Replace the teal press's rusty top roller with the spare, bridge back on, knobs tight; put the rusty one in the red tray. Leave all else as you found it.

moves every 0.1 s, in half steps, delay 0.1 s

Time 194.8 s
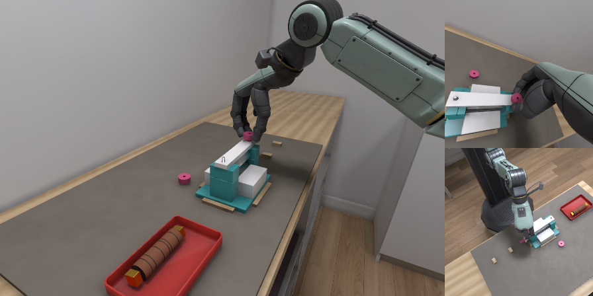C524 R517555391499600499459501591022t518536648i530577649m508576649r487551567e601527322

R496500502501574497500
R496500502501576497500
R496500502501580497500
R496500502501580497500
R496500502501578497500
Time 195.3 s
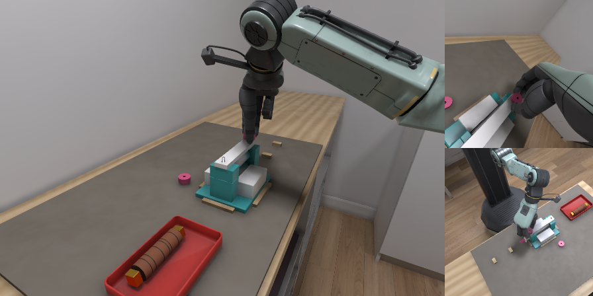C524 R517555391499600500524501597021t519536648i530577649m508576648r487551567e590520322

R497498503499572498500
R497498503499560498500
R499498503501544497500
R499498503500524500500
R499498503500508500500
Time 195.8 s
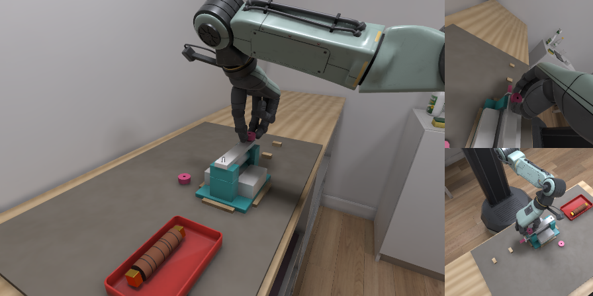C524 R516555391500600500572500569021t519536648i530577649m508576649r487551567e574504328

hold
hold
Rt504510497i499496499m500497499
R499500503500496500500t501503500i500499500m500499500
R499498503500486500500t500499500i500501500m500501500
R499498503500472500500
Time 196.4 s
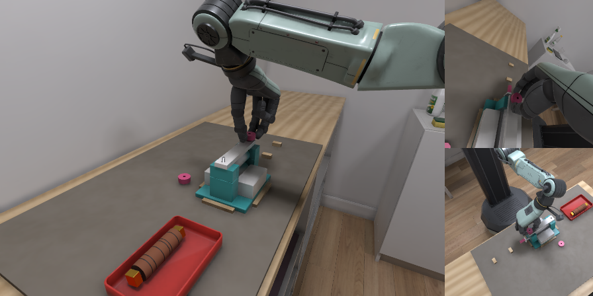C524 R516554391500600500569500572024t518534649i530578650m508576649r487551567e575506328

R499500503500452500500t500500499i500501500m500501500
R501502502500434500500t500500499i500501500m500501500
R500500500500426500500t500498500i500503500m500503500
R502500499500422500500t500497500i500502500
R502500499501422502500
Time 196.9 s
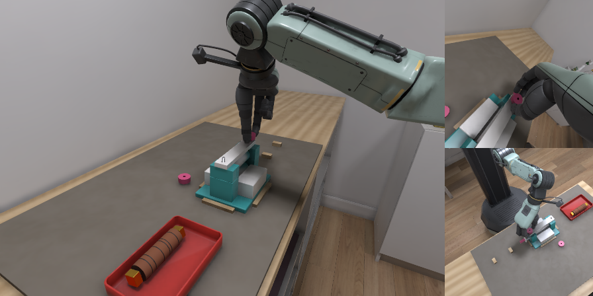C524 R516554391501600499515501599029t518532648i530580649m508580649r487551567e589520322

R500502500501424502500r500500501
R500500500500424500500i500501500m500501500r500498506
R500500500500426500500t501499500r500497508
R500502500501428502500i500502501m500502501r500497508
R500502500499430503500t501499501r500499506
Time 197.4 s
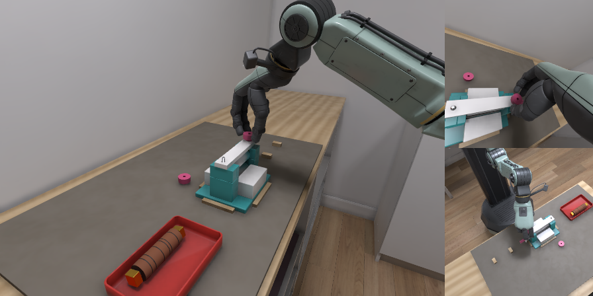C524 R516554391501600501445500584033t519530648i530582650m508582649r487548575e603528322

R500500500498432501500i500501500r500500504
R499500503498432501500
R499500503498430501500r500500502
R500502500498430501500
R500502500498430501500
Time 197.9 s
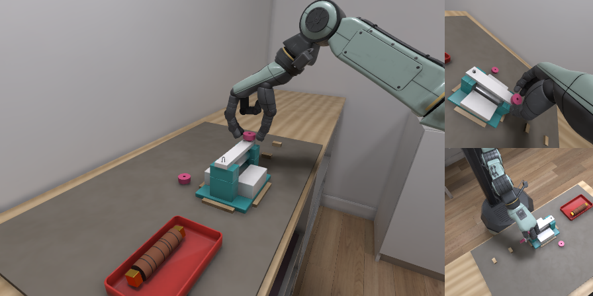C524 R516554391501600501407500537034t519529649i530583650m508583650r487548579e605527328

R500500500498428501500
R500500500498426501500
R500500500497424499500
R501500502497424499500
R500498500497430499500
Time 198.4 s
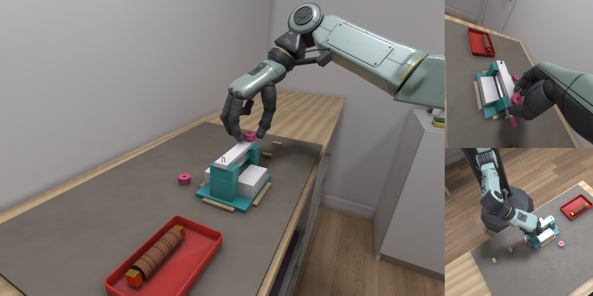C524 R516555391500600501408500461034t519529649i530583650m508583650r487548580e599515345

R500498500497442499500
R500498500497460499500
R500498500500480500500
hold
hold
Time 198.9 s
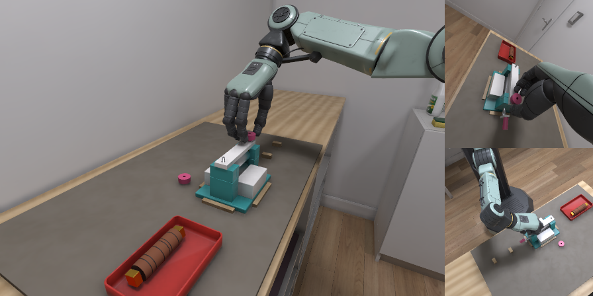C524 R516554391500600501426500433034t519529649i530583650m508583650r487548580e593505352

hold
Rt500504500i500498500m500497500
R500502500t500506500i500496500m500495500
R500502500500502500500t500506500i500496500m500495500
Rt500502500i500496500m500495500
R499500498500506500500t500502499i500501500m500499500
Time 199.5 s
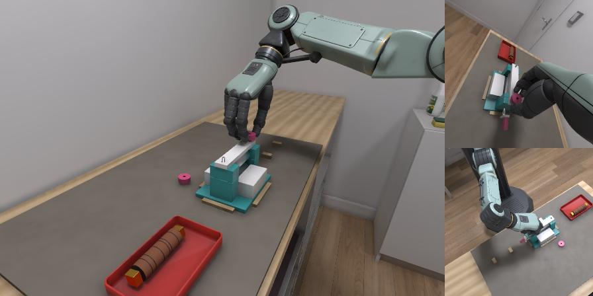C524 R516555392500600500425500434027t519533649i530579650m508578650r487548580e593505352

R499500498500514500500t500506498i500499499m500499499r500500499
R499500498500532500500t501512497i500497499m500497498r500500497
R502500499500550500500t502517496i499494499m500494498r500500496
R501498497500564500500r500500496
R498500496500574500500i499494499m499494498r500500496
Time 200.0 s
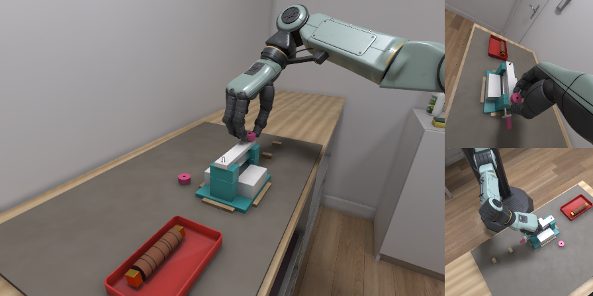C524 R517555392500600500409500460022t519536648i530578650m508576649r487548576e599516344

R498500496500576500500i499493498r500500497
R498500496500576500500r500500497
R497500497500576500500r500501497
R497500499500574500500
R497500499503572501500i500495499r500501497
